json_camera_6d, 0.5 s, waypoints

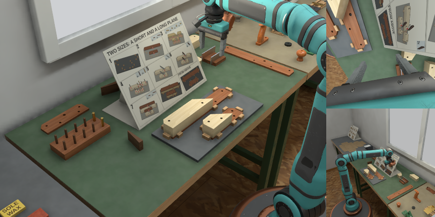R 191 -234 1521, 1 80 60, -75 -39 54, 84. Base. Camera 1730, -1 -80 -60
{"arm": {"position": [0.191, -0.234, 1.521], "rotation": [-0.667, 0.453, -0.591, -0.745, -0.391, 0.540], "gripper": 0.084}, "base": [0.000, 0.000, 0.000]}

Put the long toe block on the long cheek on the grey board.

{"arm": {"position": [0.174, -0.337, 1.689], "rotation": [-0.666, 0.453, -0.592, -0.746, -0.389, 0.541], "gripper": 0.084}, "base": [0.000, 0.000, 0.000]}
